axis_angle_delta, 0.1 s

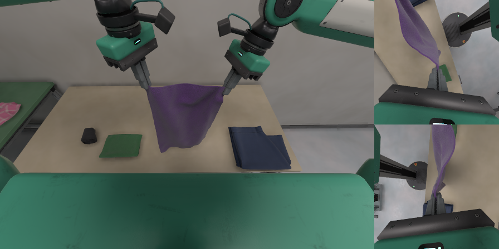R 428 -122 1275, -11 28 -95, 96 27 -3, 3. L 404 114 1322, -2 -4 -100, -86 50 -1, 2. Base. Head 0 57. Camera 125 0 1548, 54 0 -84, 0 -100 0

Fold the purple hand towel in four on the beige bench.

right position: -1.1 -0.3 0.9; rotation: -0.61 -0.11 -0.79 5.7; gripper: 0.0
left position: -0.6 0.4 -0.5; rotation: -0.08 0.07 0.99 9.0; gripper: 0.0
base: 0.0 0.0 0.0
head: 0.1 0.0
